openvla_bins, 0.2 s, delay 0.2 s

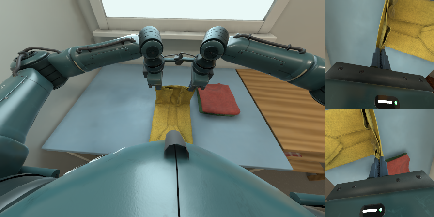R 126 -92 480, -4 37 93, 10 -92 37, 4. L -19 -99 489, 7 38 92, -7 93 -37, 3. Base. Head 5 52. Camera 476, 0 -61 -79

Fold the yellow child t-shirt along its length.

128 128 128 128 128 128 0 128 128 128 128 128 128 0 83 128 128 128 128
